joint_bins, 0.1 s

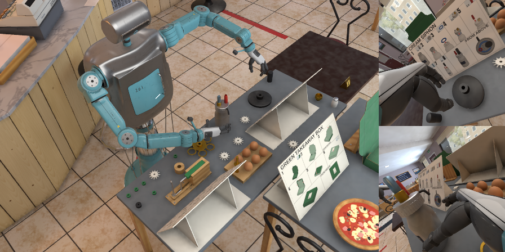R joints 44 4 -70 66 108 -21 4, 429 194 110, -40 85 -35, 90 43 0, 96, tips 15 -12 123, 21 106 124, 4 106 126. L joints 116 107 -121 102 74 -46 14, 364 587 175, 0 -1 -100, -97 -23 1, 43, tips 15 -18 124, 21 -76 126, 4 -76 125. Torso joints 401. Base. Camera 1312 -735 1486, -52 43 -73, 70 71 -7

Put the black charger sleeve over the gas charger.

128 128 128 128 128 128 128 255 128 128 128 128 128 128 128 128 128 126 123 123 113 124 134 142 115 128 128 128 128 128 128 128 128 128 128 128 128 128
